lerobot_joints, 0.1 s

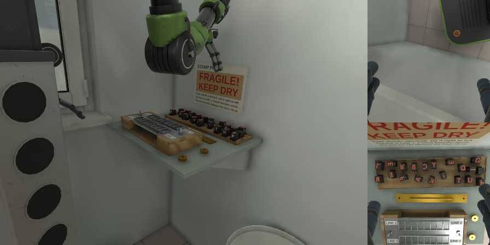R joints 4 8 119 37 -103 119, 526 -189 264, 15 -6 -99, -35 -94 0, 126, tips 0 -75 146, 12 74 147, -12 74 147. L joints -23 -49 126 1 -97 3, 154 196 51, 32 -12 -94, -88 32 -34, 126, tips 0 75 145, 12 -74 147, -12 -74 147. Torso joints 791. Base. Camera -313 -473 309, 87 37 -31, 40 -91 4
{"right_j1.pos": 4.0, "right_j2.pos": 8.4, "right_j3.pos": 118.9, "right_j4.pos": 36.8, "right_j5.pos": -102.8, "right_j6.pos": 119.4, "right_grip.pos": 100, "right_thumb_x.pos": 0.0, "right_thumb_y.pos": -74.9, "right_thumb_z.pos": 145.6, "right_index_x.pos": 11.5, "right_index_y.pos": 73.7, "right_index_z.pos": 146.7, "right_middle_x.pos": -11.5, "right_middle_y.pos": 73.7, "right_middle_z.pos": 146.7, "left_j1.pos": -22.6, "left_j2.pos": -48.9, "left_j3.pos": 126.2, "left_j4.pos": 0.6, "left_j5.pos": -97.2, "left_j6.pos": 2.5, "left_grip.pos": 100, "left_thumb_x.pos": 0.0, "left_thumb_y.pos": 75.2, "left_thumb_z.pos": 145.4, "left_index_x.pos": 11.5, "left_index_y.pos": -74.1, "left_index_z.pos": 146.5, "left_middle_x.pos": -11.5, "left_middle_y.pos": -74.1, "left_middle_z.pos": 146.5, "t1.pos": 791.4, "forward.pos": 0.0, "left.pos": 0.0, "turn_left.pos": 0.0}

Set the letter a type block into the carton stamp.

{"right_j1.pos": 3.9, "right_j2.pos": 8.4, "right_j3.pos": 118.8, "right_j4.pos": 36.8, "right_j5.pos": -102.7, "right_j6.pos": 119.4, "right_grip.pos": 100, "right_thumb_x.pos": 0.0, "right_thumb_y.pos": -74.8, "right_thumb_z.pos": 145.6, "right_index_x.pos": 11.5, "right_index_y.pos": 73.6, "right_index_z.pos": 146.8, "right_middle_x.pos": -11.5, "right_middle_y.pos": 73.6, "right_middle_z.pos": 146.8, "left_j1.pos": -22.1, "left_j2.pos": -48.8, "left_j3.pos": 126.1, "left_j4.pos": 0.4, "left_j5.pos": -97.2, "left_j6.pos": 2.0, "left_grip.pos": 100, "left_thumb_x.pos": 0.0, "left_thumb_y.pos": 75.2, "left_thumb_z.pos": 145.4, "left_index_x.pos": 11.5, "left_index_y.pos": -74.1, "left_index_z.pos": 146.5, "left_middle_x.pos": -11.5, "left_middle_y.pos": -74.1, "left_middle_z.pos": 146.5, "t1.pos": 791.4, "forward.pos": -0.3, "left.pos": -0.7, "turn_left.pos": -0.1}
